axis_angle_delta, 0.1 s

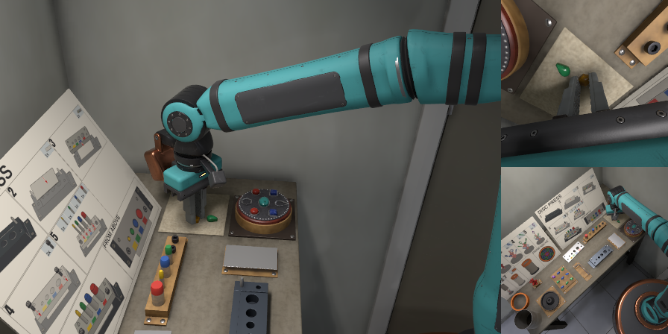R 665 -13 21, 0 0 -100, 37 93 0, 15. Camera 331 665 619, 26 -80 -54, -94 -33 3

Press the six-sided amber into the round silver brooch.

position: -0.3 -0.2 1.4; rotation: -0.59 -0.75 -0.30 0.1; gripper: 0.0
